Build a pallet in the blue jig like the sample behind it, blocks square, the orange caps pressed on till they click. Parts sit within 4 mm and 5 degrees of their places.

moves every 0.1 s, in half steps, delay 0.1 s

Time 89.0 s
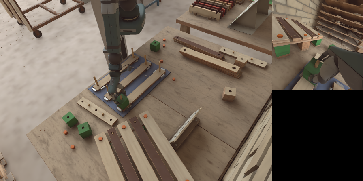C550 R454702402530592476442499419034t514513624i515579625m506545562e459577482

Rt500497500i500503500
Rt500495500i500505500
Rt500494500i500506500m500499505
Rt501496500m500499506
Rt501499500i500502500m500501507
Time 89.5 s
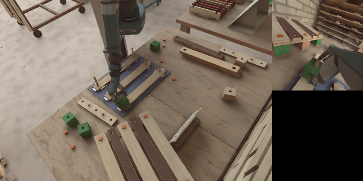C550 R454702402530592476442499419042t514507625i515585626m506544565e459577481

R500496500m500500506
R500480500m500500505
R501462496t500498500i500502500m500499504
R505444477503492505500
R509434453508486510500
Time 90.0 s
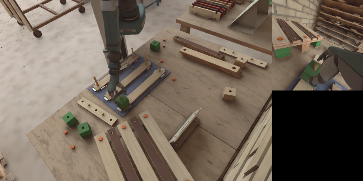C550 R454696402530592477442498419044t515506625i515587626m506544573e459575483

R513436431510480512500
R515442423511478515500
R512458435510480512500
R508470455506486508500
R505484477503492505500
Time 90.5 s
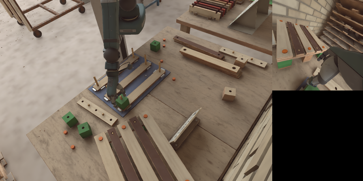C550 R457683386523597489457500410046t515505625i515588626m506543574e462573484

hold
hold
hold
B497500495
B487500482
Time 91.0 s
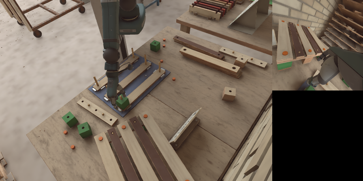C550 R458681384522597490459500409046t515505625i515588626m506543574e462574484

B473501464
R492500500 B460502448
B452503438
B450503435
R502498502 B453503438
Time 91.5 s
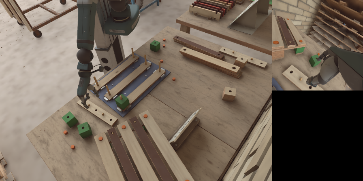C550 R413681389520597487445500417046t515505625i515588626m506543574e438574486

B460502448
R502500500 B471501463
R504500499 B486500483
R507500497
R507500497
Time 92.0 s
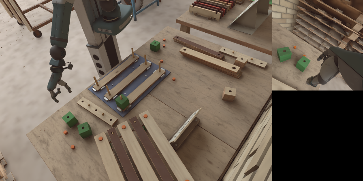C550 R377681400518597484434500425046t515505625i515588626m506543574e411574494

hold
hold
hold
hold
hold
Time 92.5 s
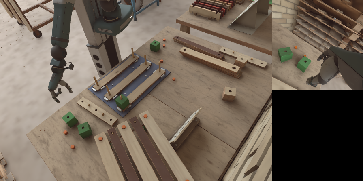C550 R378681400518597484434500425046t515505625i515588626m506543574e412574494

hold
R499510487
R500522473500498500500
R497538456
R496548444500496500500
